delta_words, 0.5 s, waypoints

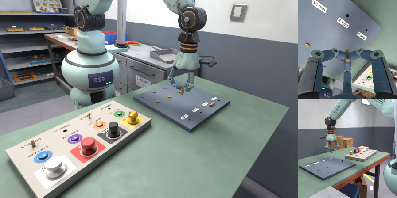R 146 274 597, 1 100 0, -69 0 -73, 6, tips 0 -10 131, 9 6 131, -11 6 132. Base. Camera 383, 2 47 88, 100 -4 0

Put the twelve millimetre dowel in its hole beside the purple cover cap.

R left 177 up 2 near 79 tipaway 0 open 9t500521481i475485471m527485470
